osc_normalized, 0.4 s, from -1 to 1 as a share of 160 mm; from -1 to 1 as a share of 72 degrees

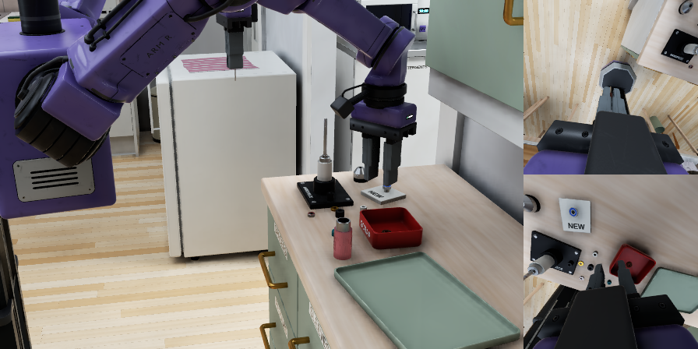R 553 -201 86, 2 1 -100, 48 -88 0, 27. L 403 157 217, 0 0 -100, 0 -100 0, 5. Base. Camera 90 -1077 467, 26 89 -36, 96 -29 -2

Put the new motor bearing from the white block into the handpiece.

[0.235, 0.379, -0.102, -0.001, -0.026, -0.653, 0.43, 0.000, 0.000, 0.000, 0.000, 0.000, 0.000, 1.00, 0.000, 0.000, 0.000]
